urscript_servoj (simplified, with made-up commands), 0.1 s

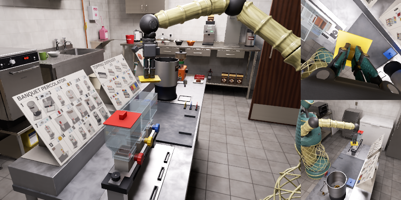R joints 130 23 46 80 -49 -76 18, 852 -131 350, 0 0 -100, 34 -94 0, 15. Torso joints 615. Base. Camera 642 829 614, 19 -91 -38, -98 -21 0
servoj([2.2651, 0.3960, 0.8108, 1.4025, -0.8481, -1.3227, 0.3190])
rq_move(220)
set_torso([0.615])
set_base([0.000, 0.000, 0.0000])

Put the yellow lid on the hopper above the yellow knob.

servoj([2.2441, 0.3549, 0.8617, 1.3825, -0.8545, -1.3410, 0.2069])
rq_move(238)
set_torso([0.616])
set_base([0.000, 0.000, -0.0002])
